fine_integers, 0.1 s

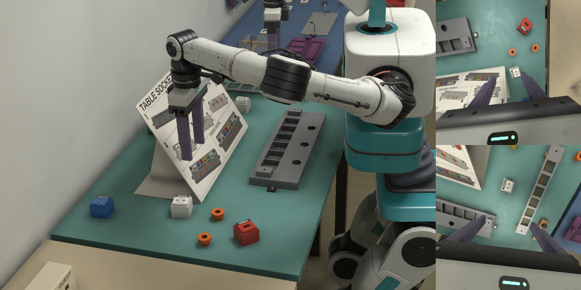R 350 -329 177, 0 0 -100, 0 -100 0, 128. L 498 237 180, 0 1 -100, 18 98 1, 72. Base. Camera 171 1582 965, 17 -85 -49, -99 -16 -7
35021,-32927,17714,-31410,11,2,12800,49775,23726,18011,-2759,-31267,-93,7194,0,0,0

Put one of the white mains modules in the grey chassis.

35032,-32931,17730,-31411,10,-4,12800,50384,24091,16611,-2352,-31325,212,6194,-12,-2,1
